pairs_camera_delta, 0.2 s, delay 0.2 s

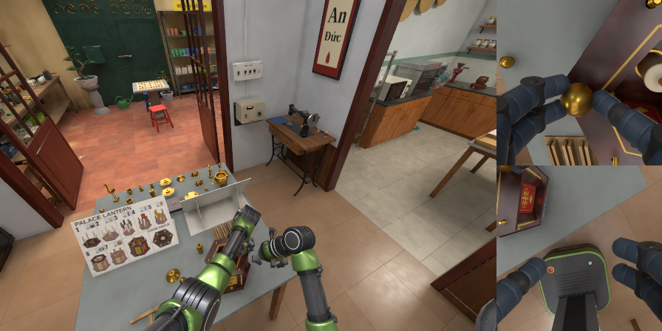R 80 370 737, 0 67 74, 100 -1 1, 53, tips 0 -36 145, 12 35 146, -12 34 146. L -17 390 896, 21 75 63, -96 29 -2, 17, tips 0 18 145, 12 -16 146, -12 -16 146. Base. Head -6 38. Camera 1841, 0 -79 -62

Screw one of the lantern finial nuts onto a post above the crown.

R: position x=+0 y=+0 z=+0 rotation rx=+0.0 ry=+0.0 rz=+0.0 grip=+1 index index_x=+0 index_y=+0 index_z=+0 middle middle_x=+0 middle_y=+0 middle_z=+0 | L: position x=+1 y=-2 z=+2 rotation rx=+0.9 ry=+46.2 rz=+35.9 grip=-15 thumb thumb_x=+0 thumb_y=-8 thumb_z=-2 index index_x=+0 index_y=+6 index_z=-2 middle middle_x=+0 middle_y=+6 middle_z=-2 | base forward=+0 left=+0 turn_left=+0.0
